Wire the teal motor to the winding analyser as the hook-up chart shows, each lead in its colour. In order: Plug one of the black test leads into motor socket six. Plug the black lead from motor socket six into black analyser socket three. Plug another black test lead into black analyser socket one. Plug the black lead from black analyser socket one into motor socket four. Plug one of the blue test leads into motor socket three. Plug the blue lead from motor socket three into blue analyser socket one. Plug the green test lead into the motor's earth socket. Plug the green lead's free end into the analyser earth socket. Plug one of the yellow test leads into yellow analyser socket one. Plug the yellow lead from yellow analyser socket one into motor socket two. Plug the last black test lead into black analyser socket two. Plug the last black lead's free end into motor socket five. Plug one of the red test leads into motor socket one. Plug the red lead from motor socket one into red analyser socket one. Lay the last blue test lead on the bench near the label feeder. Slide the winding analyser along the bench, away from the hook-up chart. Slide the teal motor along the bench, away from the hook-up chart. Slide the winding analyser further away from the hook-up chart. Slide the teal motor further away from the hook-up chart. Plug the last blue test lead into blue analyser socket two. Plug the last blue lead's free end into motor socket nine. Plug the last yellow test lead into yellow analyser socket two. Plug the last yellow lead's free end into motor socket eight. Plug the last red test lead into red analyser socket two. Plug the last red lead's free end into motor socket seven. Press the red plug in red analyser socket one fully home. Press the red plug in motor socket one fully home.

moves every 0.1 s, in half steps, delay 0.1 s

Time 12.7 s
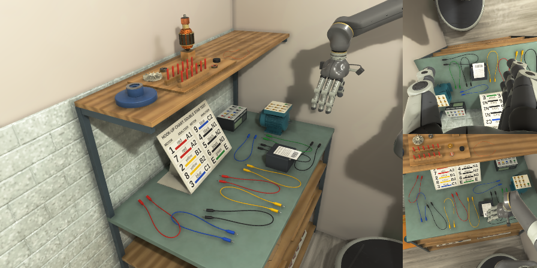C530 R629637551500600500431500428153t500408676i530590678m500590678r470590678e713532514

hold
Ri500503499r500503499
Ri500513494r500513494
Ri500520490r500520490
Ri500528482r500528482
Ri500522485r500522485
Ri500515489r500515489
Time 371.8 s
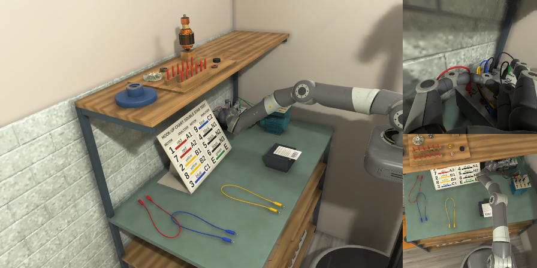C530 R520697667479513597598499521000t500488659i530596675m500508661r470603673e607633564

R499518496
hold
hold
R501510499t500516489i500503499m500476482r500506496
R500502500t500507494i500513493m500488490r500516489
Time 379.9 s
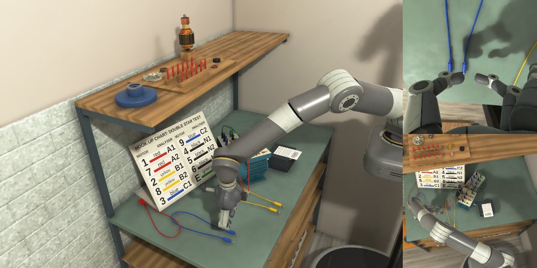C530 R515713462504600507538492592020t500477658i530625657m500520660r470630651e594591460

R456560478r500454530
R463564474r500451532
R476556471
R487546468r500448534
R499536466
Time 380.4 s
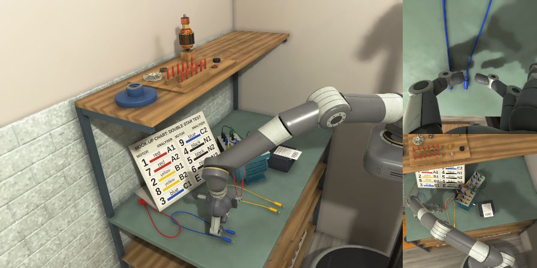C530 R507724464506599509539490592020t500477658i530625657m500520660r470633649e588606462

R510526461r500447534
R522520456491514508500
R525518453
R523520449
R524522446
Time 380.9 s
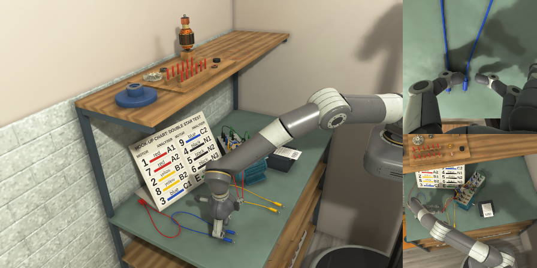C530 R511725463506599509537489592020t500477658i530625657m500520660r470634647e590603460

R521526446
R511530447
R504530451
Rt500501500
hold
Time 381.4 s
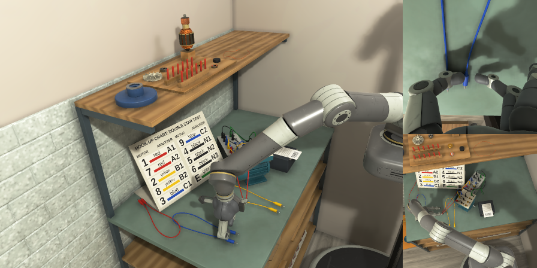C530 R514725462506599509537489592019t500477658i530625657m500520660r470634647e591601459

hold
Rt500499500
R502524455
R502510455
R493502460
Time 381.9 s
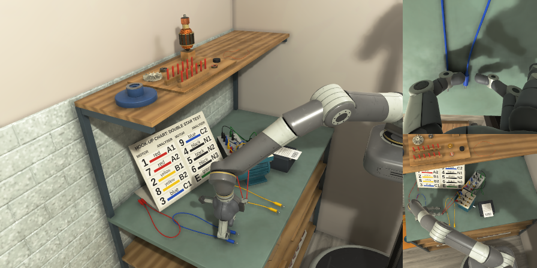C530 R514725462506599509537490592019t500478657i530625657m500520660r470634647e591600459

R466506474
R450520484
R464534481
R488538473
R504530463
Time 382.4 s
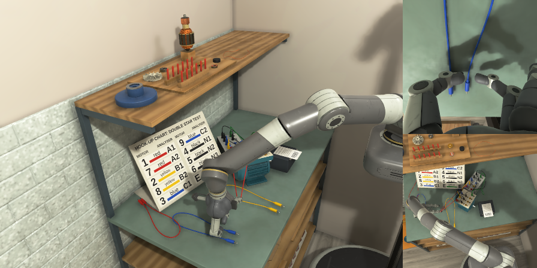C530 R507724464506599508540490591020t500477658i530625657m500520660r470633649e588607462

R514522460
R519518458
R520518457
R522518453
R520520451
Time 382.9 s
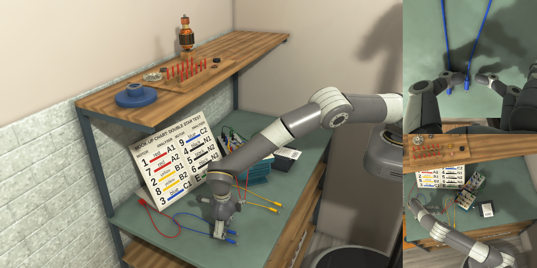C530 R512725462506599508539490591020t500477658i530625657m500520660r470633648e590603460

R510522455
R503524456
R502524458
hold
hold
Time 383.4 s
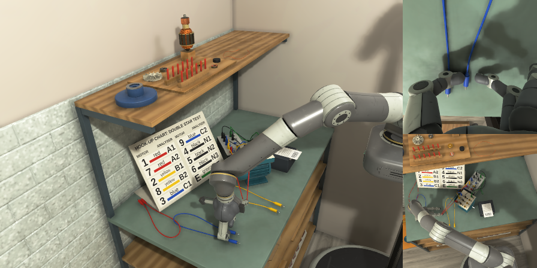C530 R514726461506599508537490592020t500477658i530625657m500520660r470634648e591601459

hold
hold
hold
Rt500500501
hold
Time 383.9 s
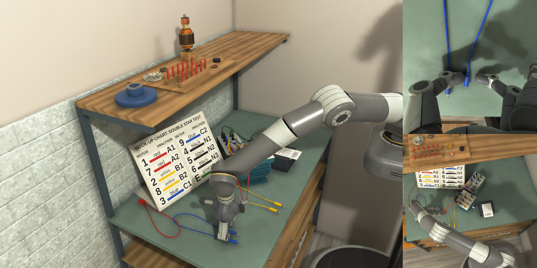C530 R514726461506599508537490592020t500477658i530625657m500520660r470634648e591601459

R506520456
R509520454
R509520454
hold
hold
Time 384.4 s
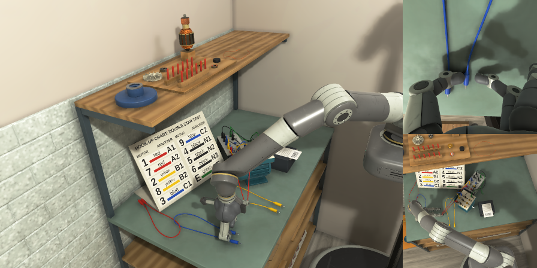C530 R515726461506599508537490592020t500477658i530625657m500520660r470634648e591600459

hold
hold
Rt500505500m500495500r500480518
Rr500488512
Rt500505500m500495500r500490511
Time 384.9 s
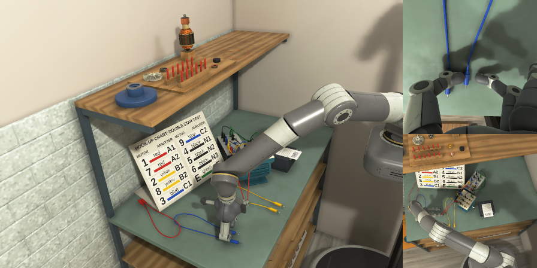C530 R515726461506599508537490592016t500479658i530625657m500518660r470635646e591600458

Rt500504500m500494500
Rt500504500m500495500r500488513
Rm500494500
Rt500500499m500498499
Rt500503497i500497502m500494496
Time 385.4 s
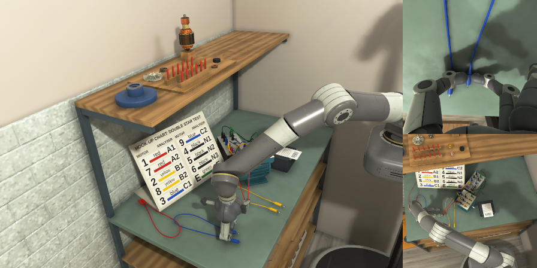C530 R515726460506600508537491592006t500483659i530625657m500512661r470638642e592600459

Rt500504497i500495504m500493496
Ri500495504
Ri500497503
Rt500504498i500497503m500493497
Rt500505498i500496504m500492496
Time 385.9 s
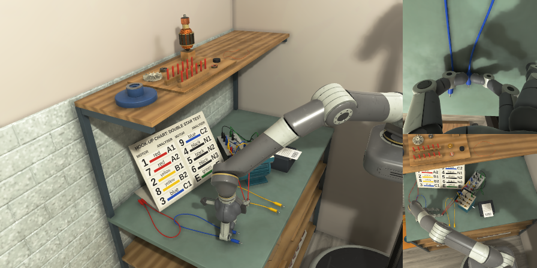C530 R515726460506600508537491592004t500484658i530620661m500511660r470638642e592600459

Rt500505497i500495504m500491495
hold
Rt500506497i500499500m500490495
Ri500499501m500489494
Rt500507496i500497502
Ri500495503m500488493
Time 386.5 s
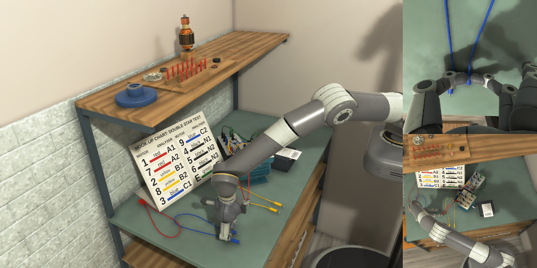C530 R515726460506600508537491592004t500484658i530615665m500511660r470638642e592600459

Rt500508496i500498501m500487493
Ri500497501m500486492
Rt500509495i500498502m500485492r500489511
Ri500497502m500484492r500490509
R500510500
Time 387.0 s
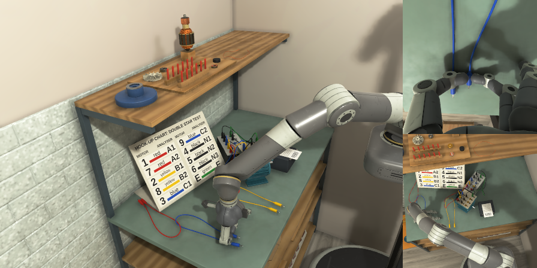C530 R516726455503600505542494590004t500485657i530610668m500512659r470621660e593599457

R501490501t500509495i500497502m500483491r500495504
R503464503
R507426507496500501500t500511494i500497502m500482490r500499501
R511400512491498502500i500497501m500481489
R516394518489494502500
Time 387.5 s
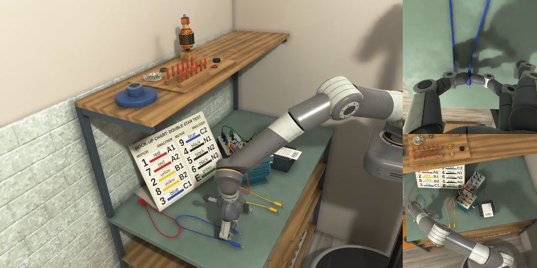C530 R517715456502600503543497590004t500484658i530606671m500511660r470613667e597586460

R523396519484492501500t500512492i500497501m500480487r500499500
R527398521483490499500
R529398525482490501500t500513492i500498502m500479486r500498501
R531398528480490502500i500497502m500478486r500494504
R533400530482490501500t500514491m500477485r500492505
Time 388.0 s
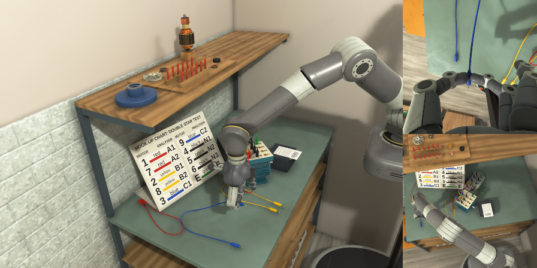C530 R523689461500599489537510592004t500484658i530603672m500511660r470611667e606567470

R533400530482490501500
R534400528483492502500t500515491i500498501m500476484r500495502
R533400527486494502500t500515490i500497501m500476483r500496502
R533398527489496502500t500516490m500475483r500495502
R533400527494498503500i500497501m500474482r500494503
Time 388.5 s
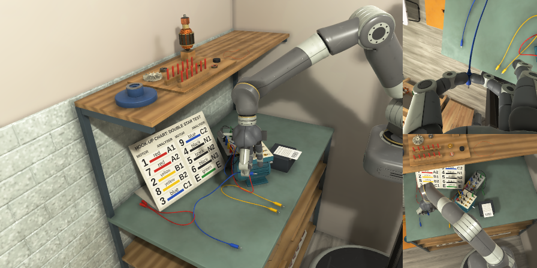C530 R533659469498596472529527592004t500484658i530599674m500511661r470602673e625547486

R531400525498500504500
R533398524503502506500t500517489i500498501m500474481r500496502
R533398524505502506500
R530398524511504506500
R527398524514508506500
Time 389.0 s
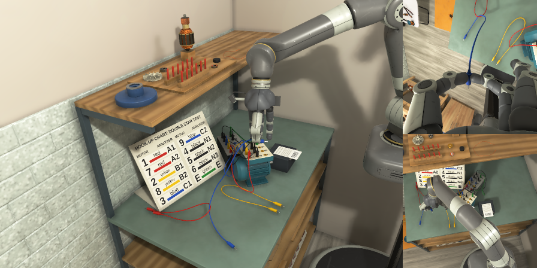C530 R542631476491596473528528592003t500484658i530596675m500511661r470596676e645537491

R527398524517508506500
R529396525520508506500
R527396527522510507500
R526398525522510507500
R524398524522510507500
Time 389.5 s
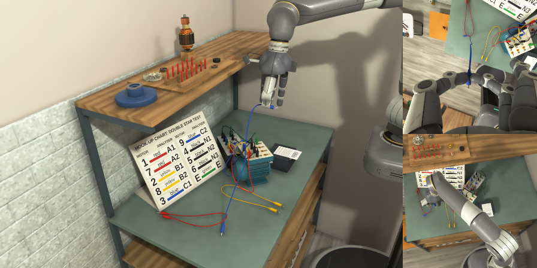C530 R549605482483598489534516593003t500484658i530595676m500511661r470595676e659533493

R523398522520510506500
R520400519520508506500
R516408518517508504500
R512426513511506503500
R507450507506502500500
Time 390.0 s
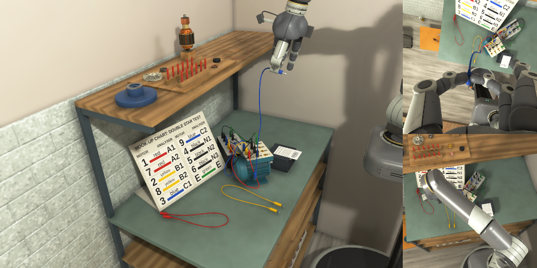C530 R556576489476597509541502591003t500484658i530595676m500511661r470595676e668532495

R503474506
hold
hold
hold
hold
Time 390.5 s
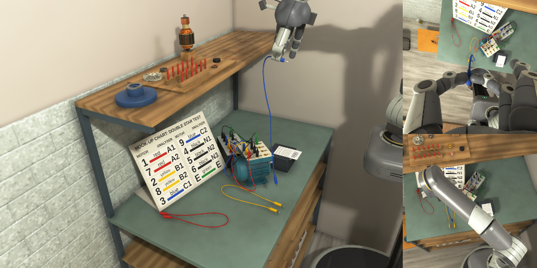C530 R556571490477597510542500591003t500484658i530595676m500511661r470595676e667532495

hold
hold
hold
hold
hold
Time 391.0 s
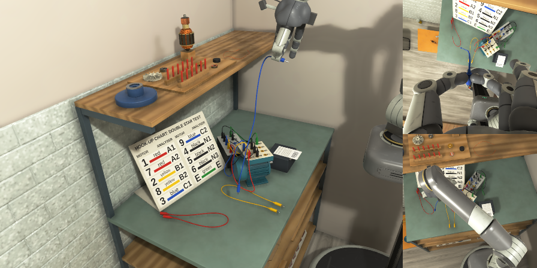C530 R556571490477597510542500591003t500484658i530595676m500511661r470595676e667532495

hold
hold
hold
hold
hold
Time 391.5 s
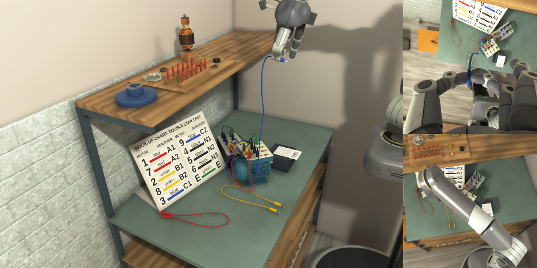C530 R556571490477597510542500591003t500484658i530595676m500511661r470595676e667532495

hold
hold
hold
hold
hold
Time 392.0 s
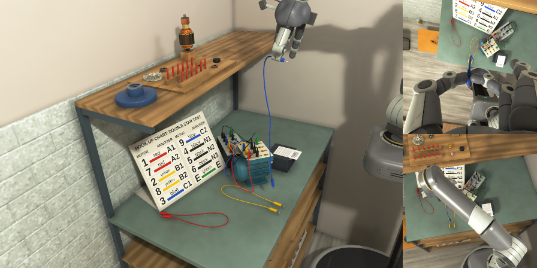C530 R556571490477597510542500591003t500484658i530595676m500511661r470595676e667532495

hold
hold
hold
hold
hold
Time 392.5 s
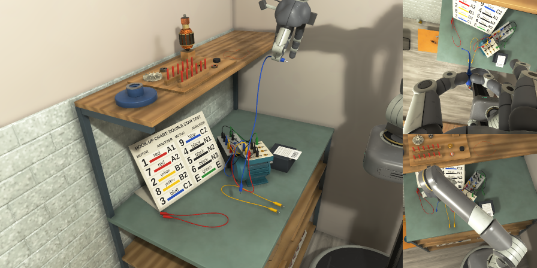C530 R556571490477597510542500591003t500484658i530595676m500511661r470595676e667532495

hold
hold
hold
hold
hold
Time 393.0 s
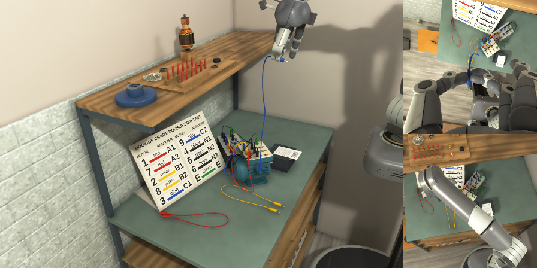C530 R556571490477597510542500591003t500484658i530595676m500511661r470595676e667532495

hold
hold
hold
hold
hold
